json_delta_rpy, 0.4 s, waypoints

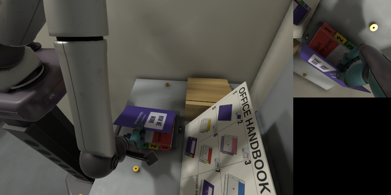R 385 7 116, 0 97 -22, 4 -22 -97, 0, tips 15 40 124, 24 54 125, 7 52 125, -10 43 56, -22 42 51. Base. Camera 535 -267 586, -25 64 -72, 97 22 -13

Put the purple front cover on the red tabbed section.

{"arm": {"position": {"x": 0.0, "y": 0.0, "z": -20.0}, "rotation": {"roll": -0.8, "pitch": -1.2, "yaw": 0.6}, "thumb": {"thumb_x": 0.8, "thumb_y": 13.9, "thumb_z": -5.7}, "index": {"index_x": -1.1, "index_y": -5.2, "index_z": -2.0}, "middle": {"middle_x": -1.7, "middle_y": -6.1, "middle_z": -3.5}, "ring": {"ring_x": -0.1, "ring_y": 0.2, "ring_z": -0.2}, "little": {"little_x": 0.3, "little_y": 0.0, "little_z": 0.0}}, "base": {"forward": -0.3, "left": -0.2, "turn_left": 0.0}}
